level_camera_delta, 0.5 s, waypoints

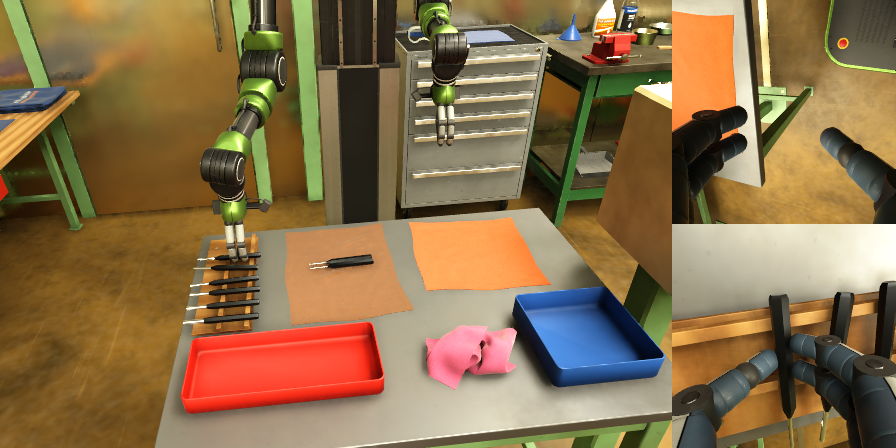R -252 680 943, 2 97 -22, 9 -22 -97, 8, tips 0 -13 145, 12 13 147, -12 12 147. L 267 542 1250, 0 95 -32, 3 32 95, 55, tips 0 37 146, 12 -36 147, -12 -36 147. Base. Camera 1560, -2 54 84, 100 4 0

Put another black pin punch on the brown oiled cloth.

R500485500496500499492t500516493i500487495m500486494 L500500500500500500501t500500500i500500500m500500500
